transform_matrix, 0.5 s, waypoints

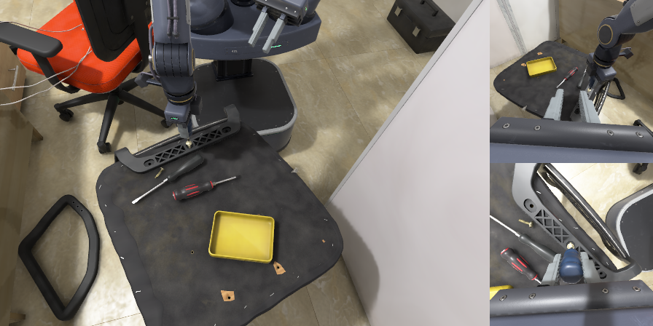R 447 -273 640, 0 -1 -100, -92 39 0, 30. L 399 -77 837, 56 -59 -57, -73 -69 0, 26. Camera 943 -277 1275, -48 17 -86, 25 97 6
right matrix: -0.392 -0.920 -0.001 0.447 -0.920 0.392 -0.005 -0.273 0.005 -0.001 -1.000 0.640; gripper: 0.030
left matrix: 0.395 -0.726 0.562 0.399 -0.416 -0.687 -0.595 -0.077 0.819 0.001 -0.574 0.837; gripper: 0.026

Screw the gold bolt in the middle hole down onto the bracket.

right matrix: 0.662 -0.750 -0.001 0.449 -0.750 -0.662 -0.001 -0.273 0.000 0.001 -1.000 0.640; gripper: 0.000
left matrix: 0.394 -0.727 0.563 0.399 -0.417 -0.687 -0.596 -0.077 0.820 0.000 -0.573 0.837
